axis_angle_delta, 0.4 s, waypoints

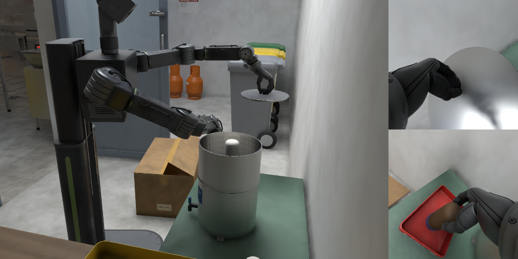R 537 129 98, 0 -1 -100, 98 -21 0, 44, tips 13 10 105, 18 67 105, 3 67 105, -11 59 102, -23 61 92. L 705 288 387, 0 -1 -100, -97 26 0, 18, tips 13 -23 104, 18 -55 105, 3 -53 105, -10 -48 102, -23 -50 92. Base. Camera 346 -1241 772, 2 94 -35, 100 -1 1

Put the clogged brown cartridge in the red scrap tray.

right position: -0.1 0.0 0.2; rotation: -0.06 0.98 0.17 0.1; gripper: 4.9; thumb: 0.0 -0.3 0.0; index: 0.0 0.3 0.0; middle: 0.0 0.3 0.0; ring: 0.0 0.4 0.0; little: 0.0 0.2 0.0
left position: 0.0 0.0 0.1; gripper: 0.3; thumb: 0.2 -1.9 -0.6; index: -0.1 1.3 -0.4; middle: 0.0 0.3 -0.1; ring: 0.0 -0.1 0.0; little: 0.0 -0.2 0.0
base: 0.0 0.0 0.0
